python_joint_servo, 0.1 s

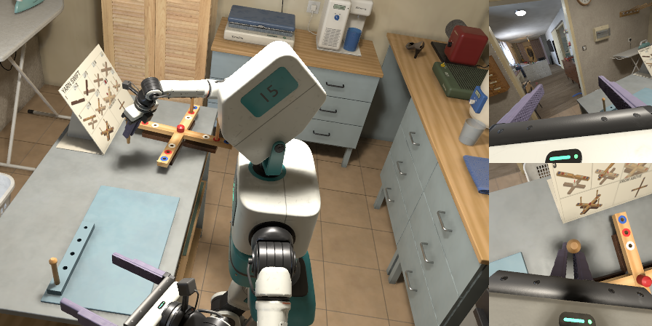R joints 95 71 -86 99 -109 86 61, 535 -463 140, 36 -23 -90, -54 -84 0, 13. L joints -5 56 64 123 -77 69 -16, 417 404 406, 90 -44 -7, -44 -89 -10, 128. Torso joints 353. Base. Camera 223 953 1151, -7 -79 -61, -99 -1 13
right.servo_j([1.656, 1.235, -1.499, 1.727, -1.907, 1.494, 1.057])
right.gripper.move(0.013)
left.servo_j([-0.094, 0.978, 1.113, 2.152, -1.350, 1.200, -0.275])
left.gripper.move(0.128)
torso.move(0.353)
base.move(0.000, 0.000, 0.000)

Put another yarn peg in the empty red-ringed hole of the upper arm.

right.servo_j([1.648, 1.287, -1.483, 1.644, -1.925, 1.491, 1.004])
right.gripper.move(0.000)
